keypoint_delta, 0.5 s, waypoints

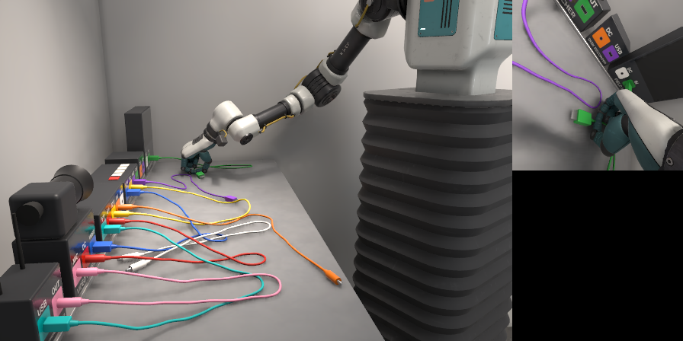R -191 356 1249, -2 95 31, -100 0 -7, 0, tips 19 40 104, 20 48 105, 6 44 71, -10 40 63, -21 39 57. Base. Camera 1132, 0 26 96, 100 0 0

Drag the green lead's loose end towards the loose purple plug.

R500486499500501501500501501t504525481i506477479m500500495r500500495l501500497 B500500501
